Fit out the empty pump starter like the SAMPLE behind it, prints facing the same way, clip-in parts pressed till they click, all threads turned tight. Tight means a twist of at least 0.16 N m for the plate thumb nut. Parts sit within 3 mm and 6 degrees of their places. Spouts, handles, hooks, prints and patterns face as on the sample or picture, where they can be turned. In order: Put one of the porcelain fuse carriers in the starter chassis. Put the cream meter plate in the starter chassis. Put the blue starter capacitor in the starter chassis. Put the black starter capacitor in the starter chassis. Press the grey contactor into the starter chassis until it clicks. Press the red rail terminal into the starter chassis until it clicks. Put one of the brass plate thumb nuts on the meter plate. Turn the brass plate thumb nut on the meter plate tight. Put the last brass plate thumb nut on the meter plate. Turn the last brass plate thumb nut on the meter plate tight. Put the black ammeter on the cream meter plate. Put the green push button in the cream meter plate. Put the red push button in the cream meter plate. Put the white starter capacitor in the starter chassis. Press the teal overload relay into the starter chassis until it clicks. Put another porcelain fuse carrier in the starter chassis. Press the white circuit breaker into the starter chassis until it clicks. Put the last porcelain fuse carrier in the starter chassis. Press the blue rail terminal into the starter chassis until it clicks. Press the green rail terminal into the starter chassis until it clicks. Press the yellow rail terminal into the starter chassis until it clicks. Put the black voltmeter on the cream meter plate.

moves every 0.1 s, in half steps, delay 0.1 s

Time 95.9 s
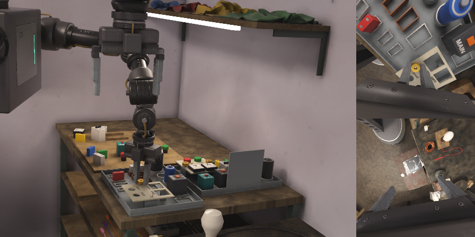C515 R478552478501600500595499530110e417481465 L481648593500600500585501448023e466543641

Re500500503 L499498498500622500500e501500502
L499498498498620501500e500502503
L497498500498620501500e501500502
L497498500498620501500e501500502
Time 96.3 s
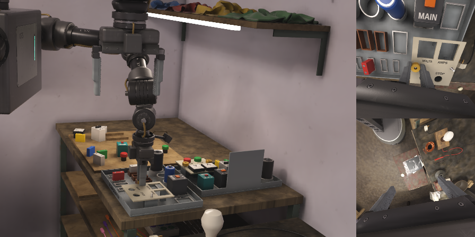C515 R478552478501600500595500530110e417481465 L481648593500600500518501402023e466542640

L497498500498620501500e500496500
L497498500498620501500e501500502
L497498500498616501500e502504503
L497498500498590501500e502506506
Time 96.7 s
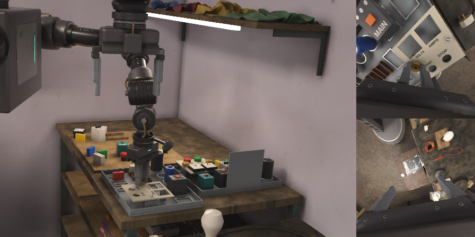C515 R478552478501600500595500530110e417481465 L481648593500600501439500421023e466541640

L497498500498560501500
L498498501498544501500
L498498501500540500500e502498499
L498498501500540500500e502506503
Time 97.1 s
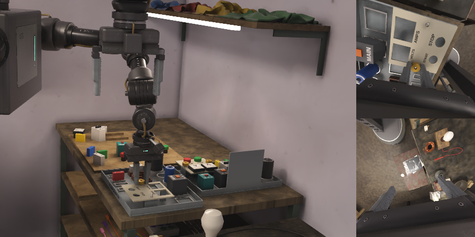C515 R478552478501600500595500530110e417481465 L481648593500600500408500461023e466541640

L498498501500544500500
L498498501500570500500e500500500
L498498501500600500500e499496498
Re501500502 L498498501498616501500e500498500
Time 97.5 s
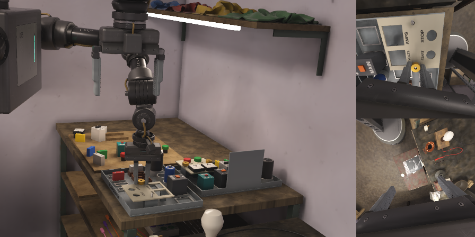C515 R478552478500600500595500530110e417481465 L481648593500600500401500487023e466542640

L500498500498620501500e501500502
L500500500500620500500
L500500500500614500510
L500500500500578500508
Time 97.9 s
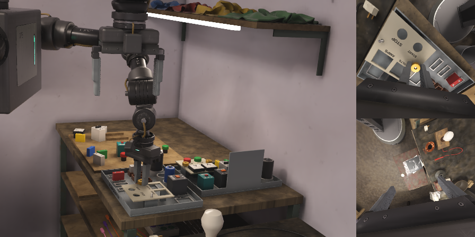C515 R478552478501600500595500530110e417481465 L481648593499600500430500571023e466541640

L500498500500540500500
hold
hold
hold
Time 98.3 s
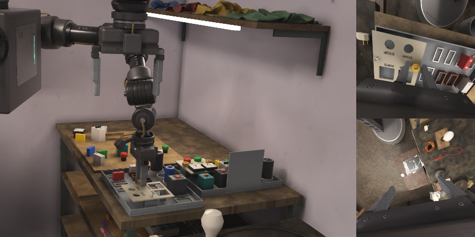C515 R478552478501600500595499530110e417481465 L481648593500600500460500592031e466538638

hold
hold
hold
hold
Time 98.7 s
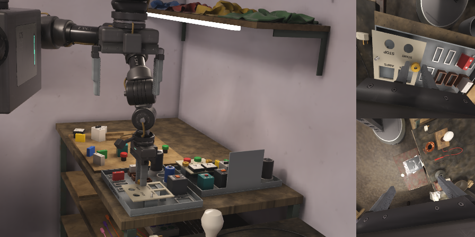C515 R478552478501600500595499530110e417481465 L481648593500600500460500592031e466538638

hold
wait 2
L500500500500454500500
L500500500500406500500
L498502501500380500500
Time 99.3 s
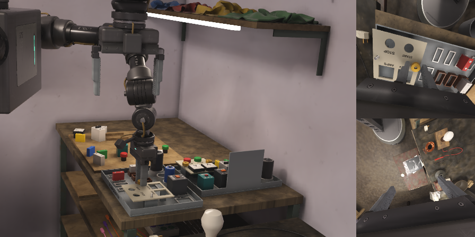C515 R478552478501600500595499530110e417481465 L481648593500600500451500587031e466539638

L498500501500378500500
L500500500500378500500
L500500500500380500500
L500500500502378499500
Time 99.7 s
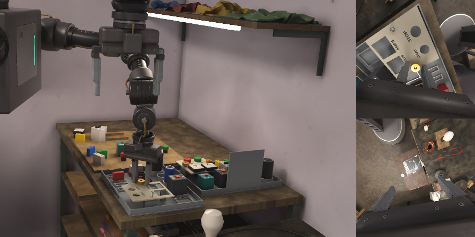C515 R478552478501600500595499530110e417481465 L481648593499600500402499521031e466546643

L500500500500378500500
L500500500500378500500
L500500503500378500500
L498500501500380500500e500512500
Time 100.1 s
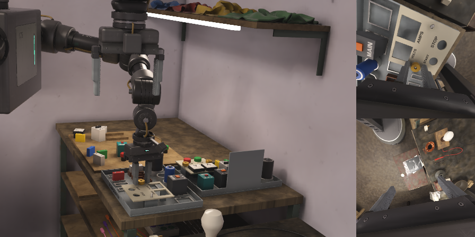C515 R478552478501600500595499530110e417481465 L481648593500600500415500448031e466553646

L500500500500378500500e500500497
L500498497500380500500e501498494
L499500498501378502500e499500498
L498500501501378502500e498504501
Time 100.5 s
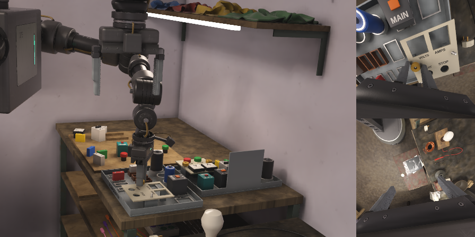C515 R478552478501600500595499530110e417481465 L481648593500600500493500400031e466554646

L500500503500378500500e502500499
L501500502502378499500e500496497
L500500500500378500500e500500500
L500498500500380500500e500500500
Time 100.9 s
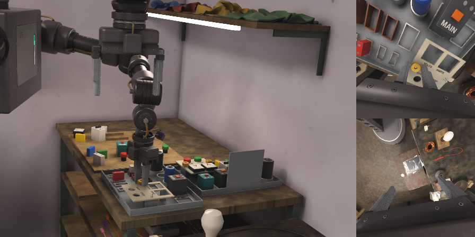C515 R478552478501600500595500530110e417481465 L481648593500600500571500430031e466554646

L498500501500378500500e500502503
L500500500500380500500e500500497
L500500500501378502500e499500498
L500500500501378502500e499504498
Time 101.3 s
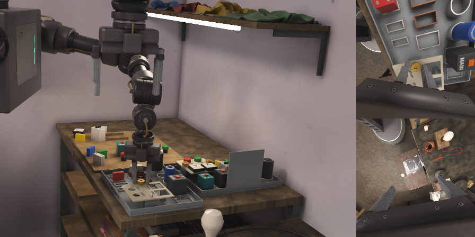C515 R478552478501600500595499530110e417481465 L481648593500600500600500507031e466555646

L500500500500378500500e500500503
L500500500500378500500e500504503
L498498501500384500500
L498500501500426500500
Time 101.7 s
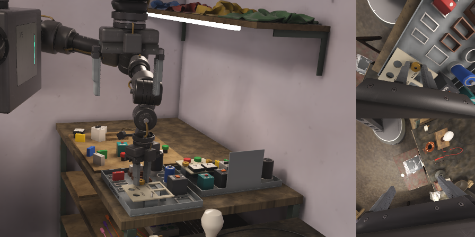C515 R478552478501600500595499530110e417481465 L481648593500600500560500580031e466555646

hold
L500500500
L500500500500500500500
hold
L500500500500526500488
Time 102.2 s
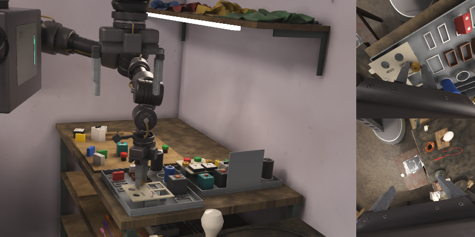C515 R478552478501600500595499530110e417481465 L481648593500600500531500595031e466557647

L500500500500570500500
L500498500500606500500e504470489
L500498500500618500500
L499498498500620500500
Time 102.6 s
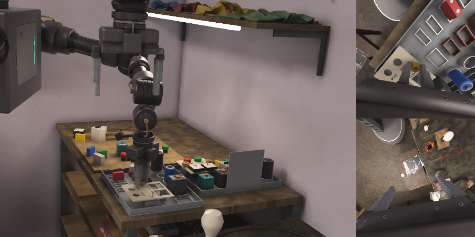C515 R478552478501600500595499530110e417481465 L481648593500600500566500575023e466555646

L499498498500620500500e500464490
L499498498500622500500
L499498498500620500500
L500498500500604500500
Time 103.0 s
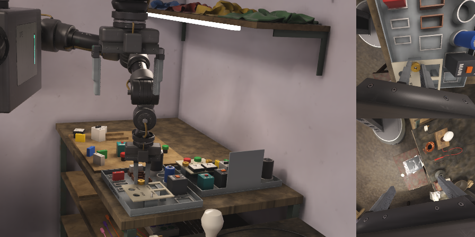C515 R478551478501600500595499530110e417481465 L481648593500600500600500500023e466548643

L500498500498574501500e502476489
L500498500498550501500
L500498500500540500500
L500498500500540500500
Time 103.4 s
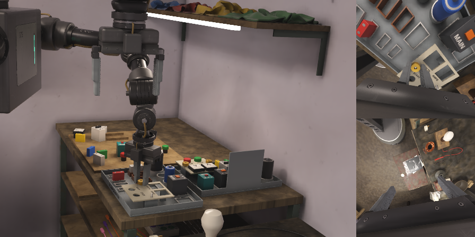C515 R478552478501600500595499530110e417481465 L481648593499600500584501445023e466543641

L500498500500540500500
L500498500500556500500e500496497
L500498500499586498500e502502503
Re502500499 L500498500499610498500e501502502
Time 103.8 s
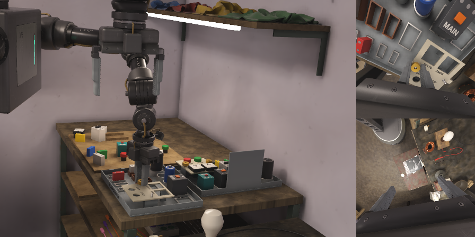C515 R478552478501600500595499530110e417481465 L481648593499600500567501426023e466542640

Re500498497 L499498498500618500500e500498500
L499498498500604500500
L499498498500574500500e500506503
L500498500500550500500
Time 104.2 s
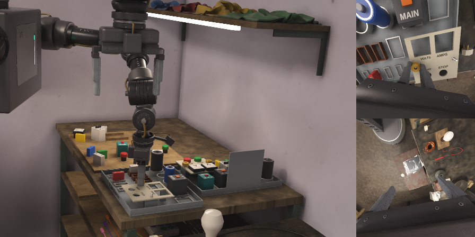C515 R478552478501600500595500530110e417481465 L481648593500600500499500400023e466541640

L500498500498542501500
L500498500500540500500
L500498500500538500500e498500504
L499498498500556500500
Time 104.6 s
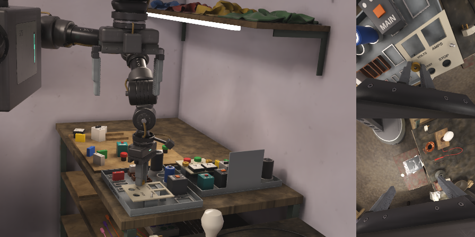C515 R478552478501600500595499530110e417480464 L481648593499600500459500409023e466542640

L499498498498586501500e501502502
L499498498498610501500e500502503
Re499502498 L499498498497618500500e501500504
L499498498497620500500e502498503
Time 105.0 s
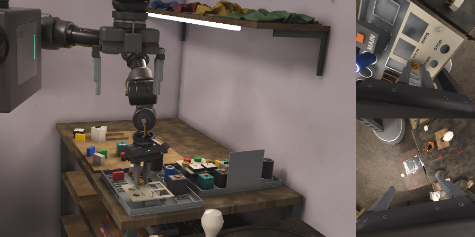C515 R478551478501600500595500530110e417481465 L481648593499600500423500436023e466542640

Re500500500 L499498498500620500500e500500503
L499498498500620500500e500500497
L500500500500486500500e502502499
hold
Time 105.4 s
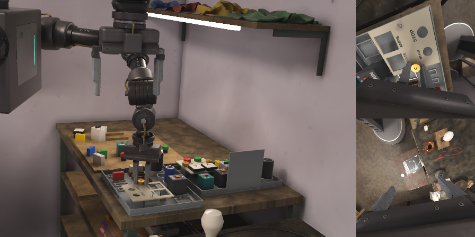C515 R478552478501600500595500530110e417481465 L481648593500600500403500525024e466542640

L500500503
hold
hold
L500500503500510500490
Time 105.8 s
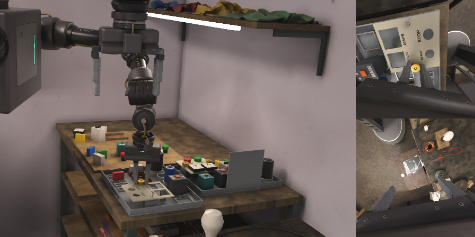C515 R478552478501600500595499530110e417481465 L481648593500600500400500497023e466542640

L500500503500520500500
L500500503500526500500e501502502
L500500503500526500500
L500500503500526500500e501502502
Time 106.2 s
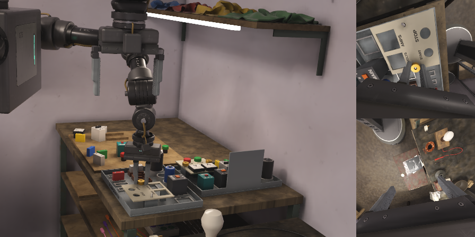C515 R478552478501600500595499530110e417481465 L481648593500600500400500509022e466542640

L500500503500526500500
hold
hold
L500500503500502500500
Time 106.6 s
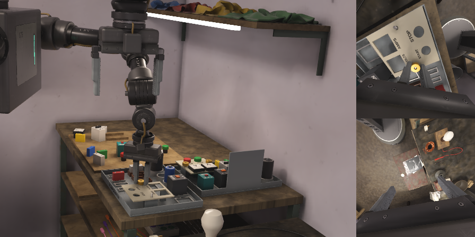C515 R478552478501600500595499530110e417481465 L481648593500600500403500524022e466542641

hold
hold
L500500503503508500500
L500500503503514500500
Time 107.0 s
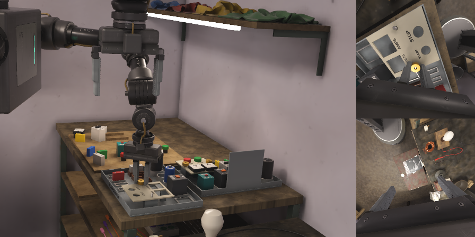C515 R478552478501600500595499530110e417481465 L481648593500600499403500525022e466541641

L498500501500518500500
L500500500500516500500
L500500500500512500500
hold
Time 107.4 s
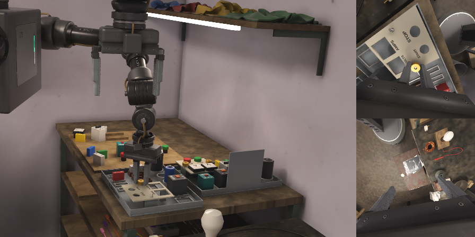C515 R478552478501600500595499530110e417481465 L481648593500600500406500534022e466541640

hold
L500500500500508500500e502508503
L500500500500514500500e501508504
L500500500500516500500
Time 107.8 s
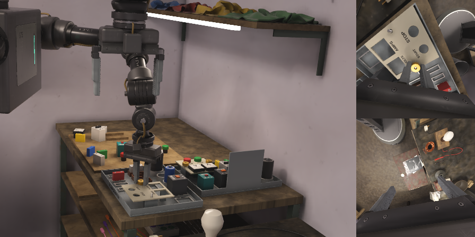C515 R478552478501600500595499530110e417481465 L481648593500600501407500538022e466541640

L500500500500516500500e501508504
L500500500500512500500
hold
hold
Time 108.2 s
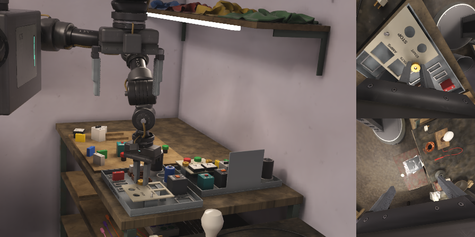C515 R478552478501600500595499530110e417482465 L481648593500600501411500546022e466543641

hold
hold
L500500500500508500500
L500500500498514501500
L500500500498518501500
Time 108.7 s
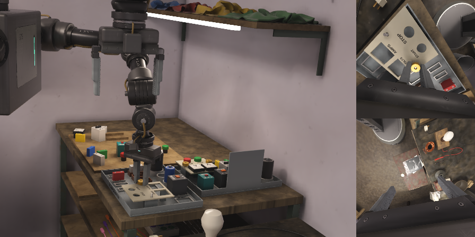C515 R478552478501600500595499530110e417482465 L481648593500600501412500548022e466542640

L500500500500518500500
L500500500500514500500
hold
hold
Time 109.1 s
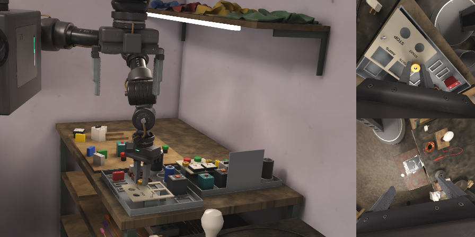C515 R478552478501600500595499530110e417482465 L481648593500600500418500557022e466542640

L500500500500498500510
L500500500500494500509
L500498500500494500500
hold
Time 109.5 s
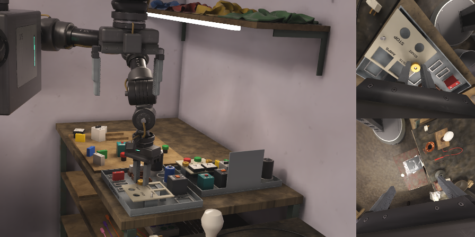C515 R478552478501600500595499530110e417482465 L481648593500600500417500556032e466542640

hold
L498496501
L498492501
L501486502
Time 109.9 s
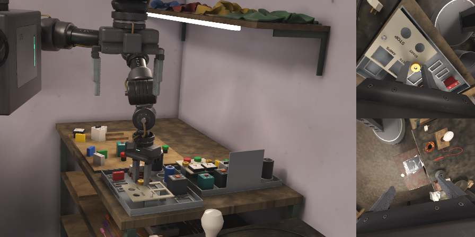C515 R478552478501600500595499530110e417482465 L481648593500600500417500555031e466541641

L500478503500498500500
L497472510500494500500
L493480530500482500500
L488494557500466500500
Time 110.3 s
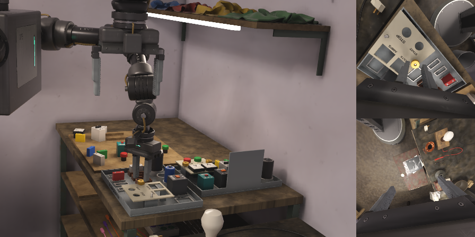C515 R478552478501600500595499530110e417482465 L481644593500600500416500554031e466538642

L479502588500446500500
L474506612500434500500
L471506625500426500500
L470508626500426500500
